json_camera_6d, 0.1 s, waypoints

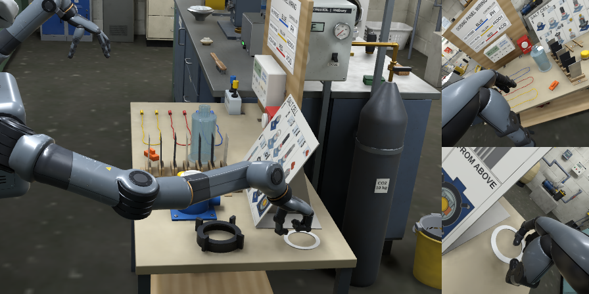R 192 234 1667, -6 92 38, 93 -9 37, 14, tips 17 25 108, 26 67 109, 6 44 75, -13 40 67. L -435 -308 2040, -6 92 39, -93 9 -36, 96, tips 17 13 122, 29 -106 123, 6 -107 125, -18 -107 121. Camera 1744, 6 -92 -39
{"right": {"position": [0.192, 0.234, 1.667], "rotation": [-0.371, -0.378, 0.848, 0.927, -0.090, 0.365], "gripper": 0.014, "thumb": [0.017, 0.025, 0.108], "index": [0.026, 0.067, 0.109], "middle": [0.006, 0.044, 0.075], "ring": [-0.013, 0.040, 0.067]}, "left": {"position": [-0.435, -0.308, 2.040], "rotation": [0.368, 0.388, -0.845, -0.928, 0.094, -0.361], "gripper": 0.096, "thumb": [0.017, 0.013, 0.122], "index": [0.029, -0.106, 0.123], "middle": [0.006, -0.107, 0.125], "ring": [-0.018, -0.107, 0.121]}}

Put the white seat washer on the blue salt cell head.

{"right": {"position": [0.191, 0.244, 1.672], "rotation": [-0.370, -0.377, 0.849, 0.927, -0.091, 0.364], "gripper": 0.014, "thumb": [0.017, 0.026, 0.108], "index": [0.025, 0.067, 0.109], "middle": [0.006, 0.044, 0.075], "ring": [-0.013, 0.040, 0.067]}, "left": {"position": [-0.435, -0.308, 2.039], "rotation": [0.362, 0.389, -0.847, -0.930, 0.091, -0.356], "gripper": 0.096, "thumb": [0.017, 0.013, 0.122], "index": [0.029, -0.106, 0.123], "middle": [0.006, -0.107, 0.125], "ring": [-0.018, -0.107, 0.121]}}
